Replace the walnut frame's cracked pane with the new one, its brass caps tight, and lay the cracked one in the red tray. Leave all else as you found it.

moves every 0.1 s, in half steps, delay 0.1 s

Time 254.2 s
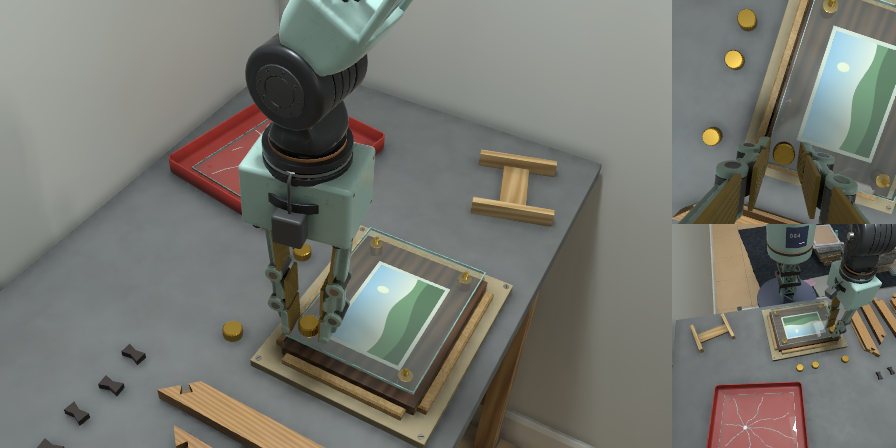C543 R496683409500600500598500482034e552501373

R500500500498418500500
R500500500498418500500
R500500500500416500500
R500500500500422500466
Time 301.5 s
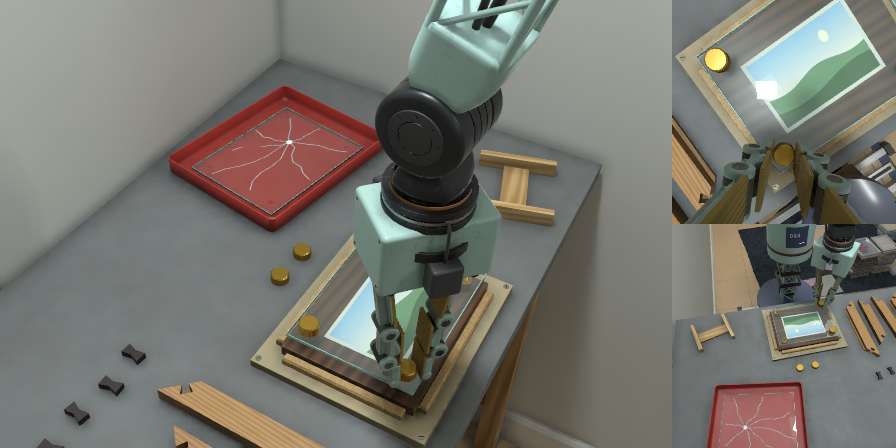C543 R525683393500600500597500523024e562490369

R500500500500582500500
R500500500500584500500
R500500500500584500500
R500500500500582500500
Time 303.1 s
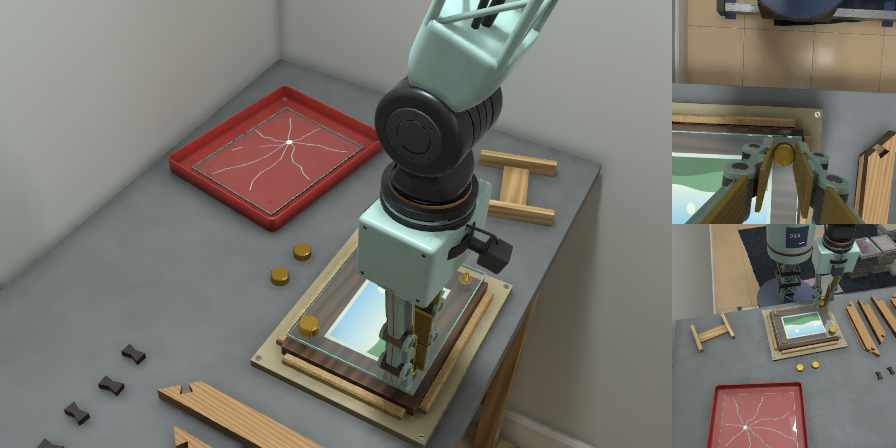C543 R525684393500600500431500427024e562490369

R500498500500582500500
R500498500500584500500
R500498500500584500500
R500498500500582500500
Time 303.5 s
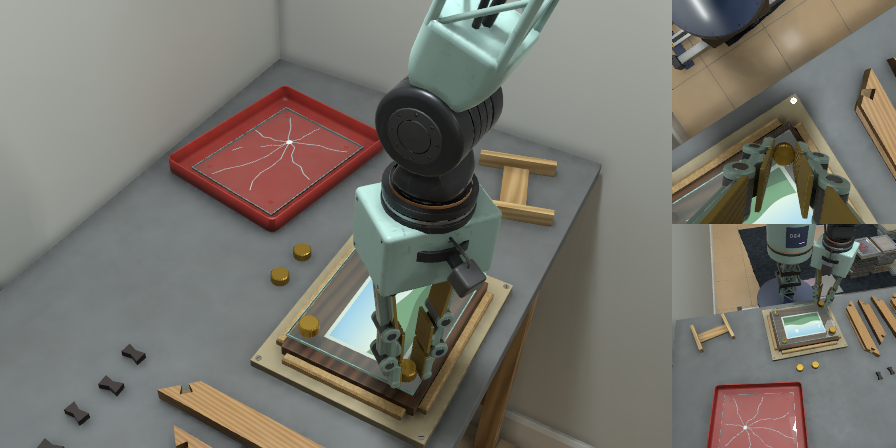C543 R525684393500600500402500481024e562490369

R500498500500582500500
R500498500500582498500
R500498500500582498500
R500498500500584500500
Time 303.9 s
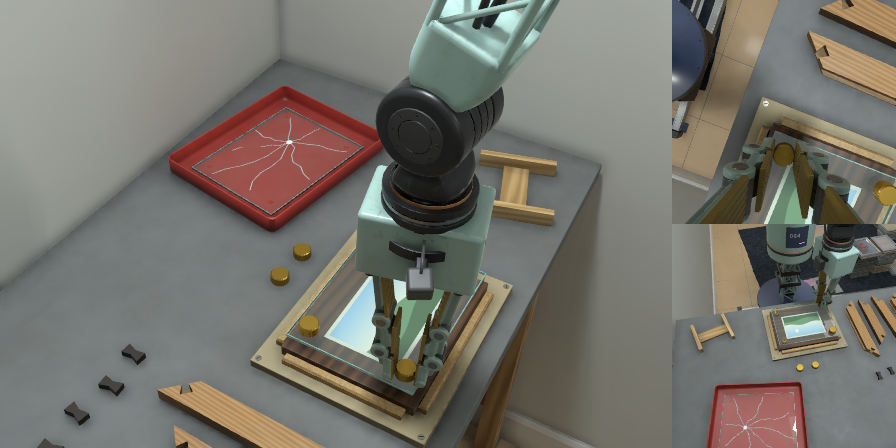C543 R525684393500600500409500541024e562490369

R500498500500584500500
R500498500500584500500
R500498500500586500500
R500498500502586500500
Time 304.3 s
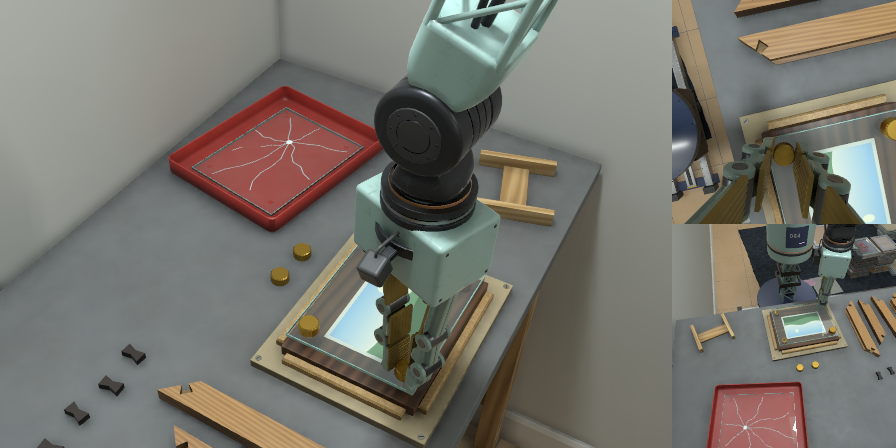C543 R525683393500600500449501586025e562490369

R500498500500580500500
R500500500500550500500
R500500500
hold
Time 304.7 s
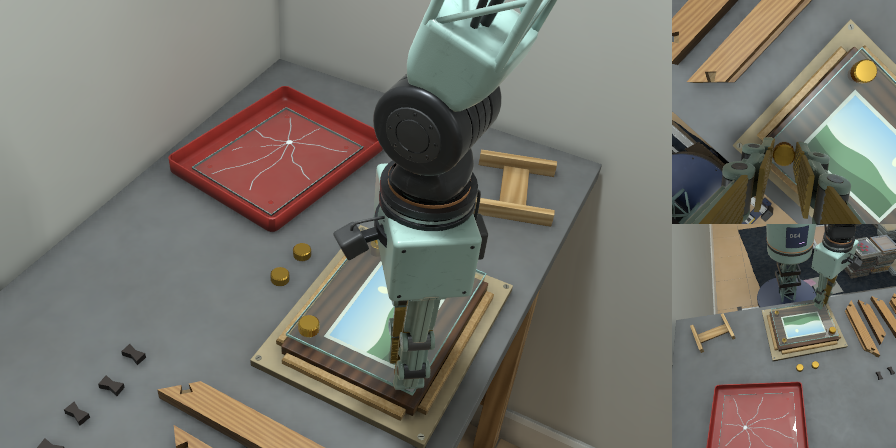C543 R525683393500600500491500600025e562490369

hold
R500500500500516500500
R500500500500528500500
R500500500500522500500
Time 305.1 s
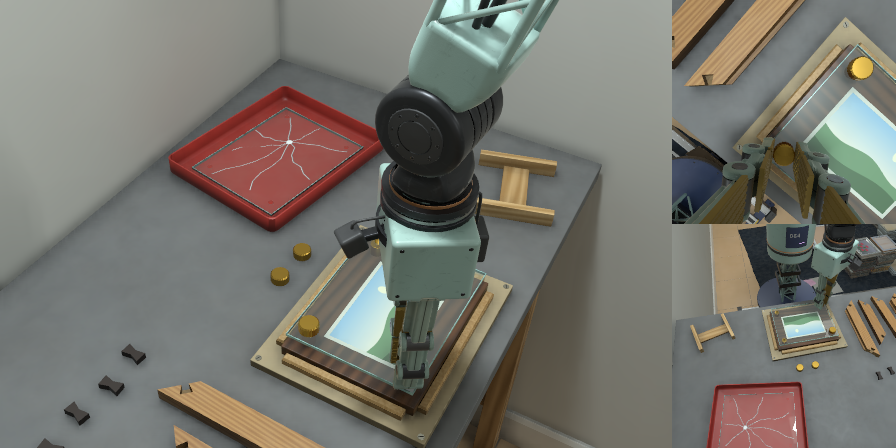C543 R525683393500600500499500600025e562490369

hold
hold
R500500500500502500519
hold
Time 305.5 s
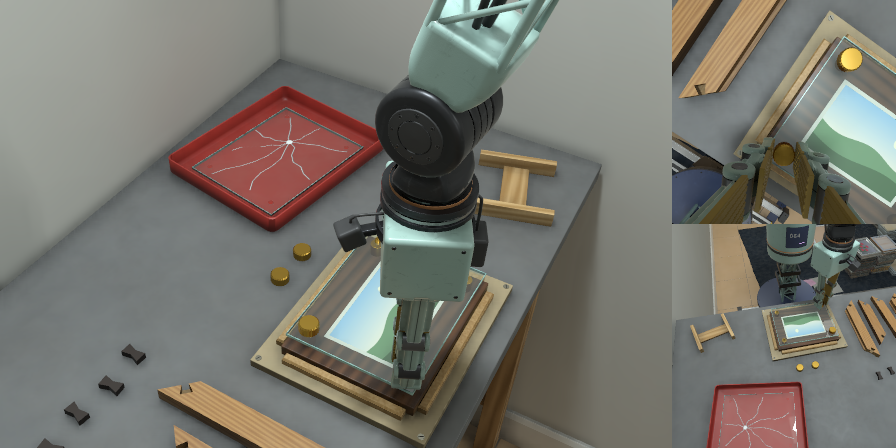C543 R525683393500600500505500600024e562490369

hold
hold
hold
hold
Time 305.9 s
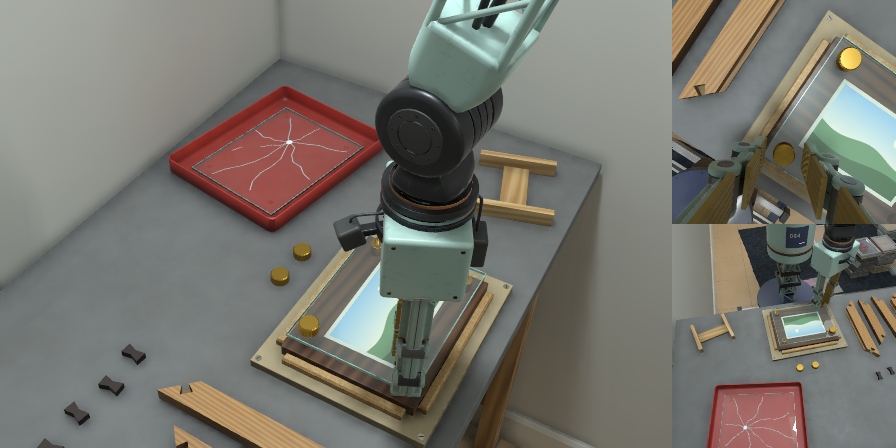C543 R525683393500600500506500600044e562490369

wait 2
R500496500500496500500
R500492500500490500500
R498484502500472500500
R493478508500456500500
R485476519500438500500
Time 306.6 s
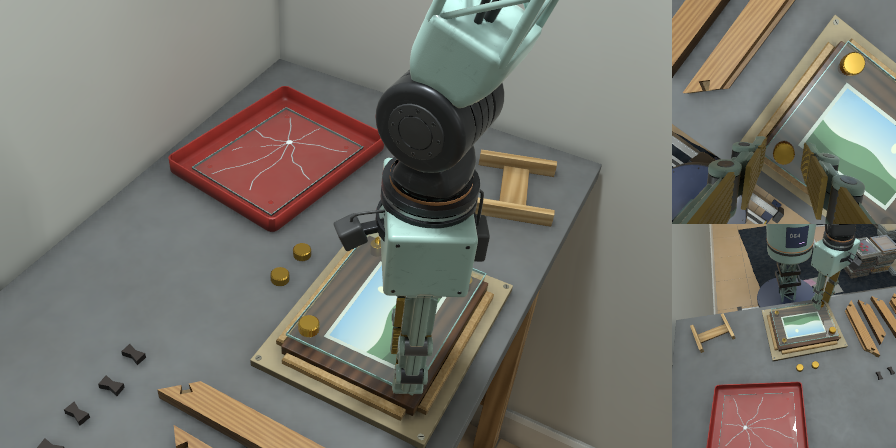C543 R524681394500600500492500600044e564488368

R474476532500428498500
R462484545500424498500
R454490557500424500500
R447498564500424500500
